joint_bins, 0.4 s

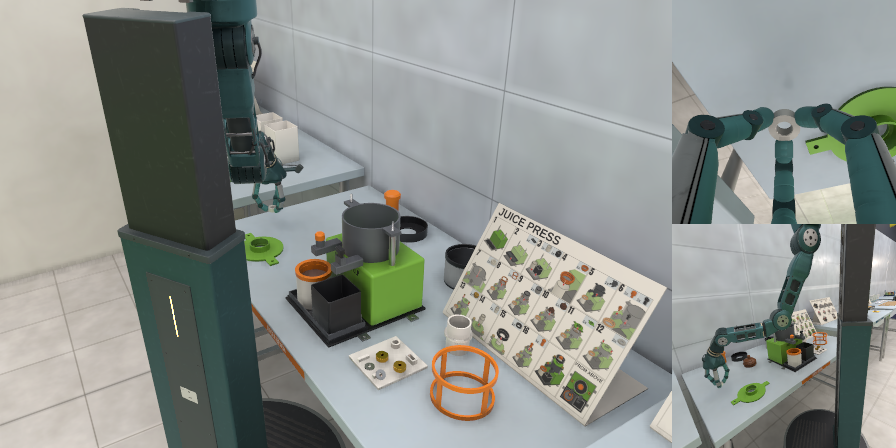R joints -32 18 71 -18 -52 -151, 489 222 74, 0 0 -100, -99 -16 0, 24, tips 0 -20 152, 18 10 152, -18 10 152. Torso joints 745. Base. Camera -831 -754 860, 77 44 -46, 48 -88 -2

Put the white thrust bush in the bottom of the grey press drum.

166 112 187 128 84 127 16 128 128 128 128 128 128 128 128 128 128 128 128 128
